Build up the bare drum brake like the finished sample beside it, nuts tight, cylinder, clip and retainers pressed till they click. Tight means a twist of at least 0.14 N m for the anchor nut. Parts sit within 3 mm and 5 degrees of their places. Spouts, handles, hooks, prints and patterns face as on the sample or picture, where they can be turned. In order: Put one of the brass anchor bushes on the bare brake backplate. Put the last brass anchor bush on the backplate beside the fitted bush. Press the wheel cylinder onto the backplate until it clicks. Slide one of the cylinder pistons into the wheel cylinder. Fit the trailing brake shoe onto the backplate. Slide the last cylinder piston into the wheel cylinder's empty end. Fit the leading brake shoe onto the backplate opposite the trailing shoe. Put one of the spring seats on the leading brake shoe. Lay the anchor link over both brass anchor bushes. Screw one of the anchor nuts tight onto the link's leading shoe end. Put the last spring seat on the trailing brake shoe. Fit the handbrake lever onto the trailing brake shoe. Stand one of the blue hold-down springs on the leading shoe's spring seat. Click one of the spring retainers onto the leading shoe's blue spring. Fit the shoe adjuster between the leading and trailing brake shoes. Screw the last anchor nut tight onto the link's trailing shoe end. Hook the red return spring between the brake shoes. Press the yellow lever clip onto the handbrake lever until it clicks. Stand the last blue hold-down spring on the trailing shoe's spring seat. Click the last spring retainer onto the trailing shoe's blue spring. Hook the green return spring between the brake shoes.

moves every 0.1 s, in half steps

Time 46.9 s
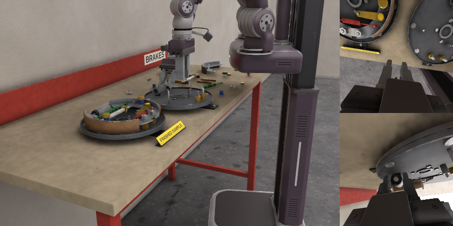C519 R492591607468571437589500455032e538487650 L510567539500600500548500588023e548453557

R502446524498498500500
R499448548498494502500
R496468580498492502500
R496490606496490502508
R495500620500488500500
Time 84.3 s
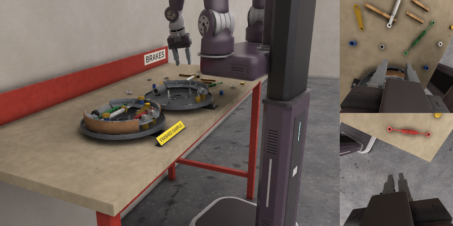C519 R634567700500600500488500599014e613455662 L516572634520596521595487471043e522457591

L574508591519536490500
L576508590519536490500
L576508588519536490500
L576504590519534490500
L576502588521534488500
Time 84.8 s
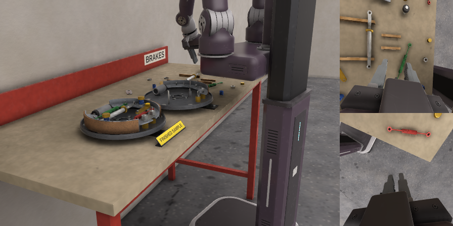C519 R634567700500600500488500599014e613455662 L537575659536590526578487439043e527467605

L578502588521536488500
L578502586519536488500
L578504586519536488500
L578504586521534486500
L578504584522534484500
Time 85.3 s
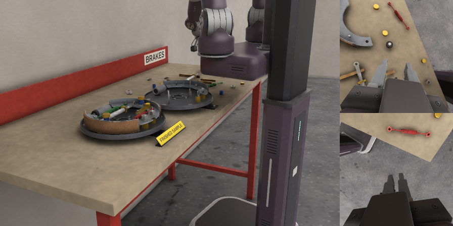C519 R634567701500600500488500599014e613455662 L559577683554580525552492415043e533481620

L573506577521534486500
L562508566519530486500
L546510547513520489500
L527510529509510495500
L513506513
